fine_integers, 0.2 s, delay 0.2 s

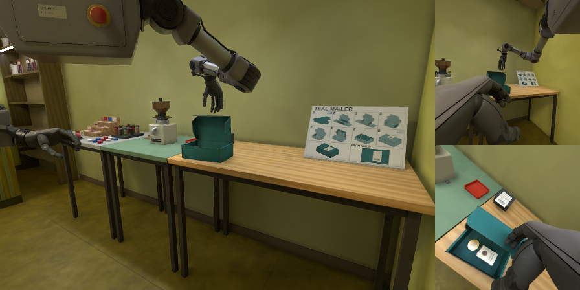R 411 -480 1055, -23 29 -93, 57 -73 -37, 72, tips 15 3 124, 24 90 126, 5 90 125, -15 90 122, -37 90 109. L 213 122 933, -46 -65 -61, -48 76 -44, 48, tips 15 -16 124, 23 -79 125, 5 -78 125, -14 -79 122, -35 -79 109. Base. Camera -704 -97 1110, 91 -35 -21, -36 -93 -2
41055,-48021,105457,-26278,-9098,1805,7155,1538,339,12412,2441,8981,12554,500,9007,12542,-1463,8992,12185,-3700,8956,10890,21330,12201,93330,4249,-23169,8074,4801,1522,-1551,12426,2337,-7870,12522,500,-7836,12504,-1360,-7860,12182,-3477,-7899,10939,0,0,0

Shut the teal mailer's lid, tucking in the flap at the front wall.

41106,-48137,105507,-26278,-9094,1765,7134,1523,279,12415,2456,9040,12557,500,9069,12539,-1470,8973,12185,-3685,8986,10906,21337,12088,93320,4225,-23166,8062,4812,1528,-1531,12426,2317,-7861,12522,500,-7885,12510,-1407,-7873,12186,-3475,-7916,10938,-256,755,189
